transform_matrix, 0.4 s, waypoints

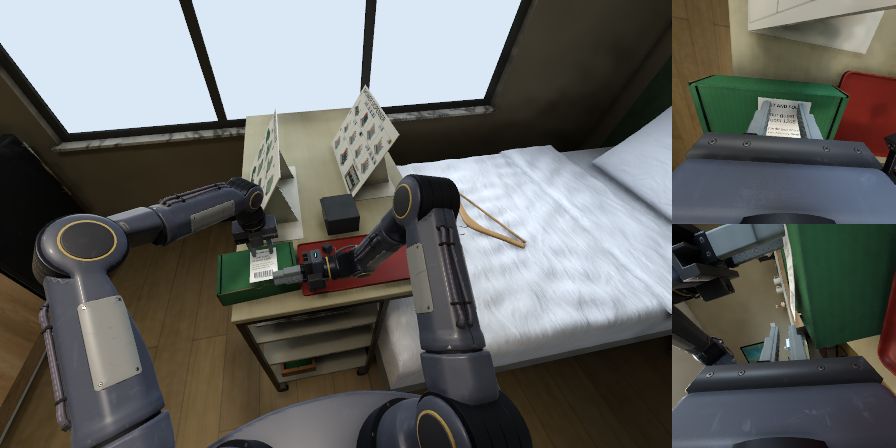R 469 49 95, 1 100 -5, -16 -4 -99, 13. L 583 90 78, 4 0 -100, 3 -100 0, 38. Base. Head -12 47. Camera 50 -16 728, 67 -14 -73, -21 -98 0
right matrix: 0.987 -0.161 0.015 0.469 -0.022 -0.044 0.999 0.049 -0.160 -0.986 -0.047 0.095; gripper: 0.013
left matrix: 0.999 0.033 0.038 0.583 0.033 -0.999 0.001 0.090 0.038 0.000 -0.999 0.078; gripper: 0.038
base: 0.000 0.000 0.000
head: -0.210 0.820

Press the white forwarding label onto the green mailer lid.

right matrix: 0.992 -0.124 0.005 0.454 -0.022 -0.140 0.990 -0.020 -0.122 -0.982 -0.141 0.114; gripper: 0.040
left matrix: 0.999 0.033 0.036 0.545 0.033 -0.999 0.000 0.089 0.036 0.001 -0.999 0.084
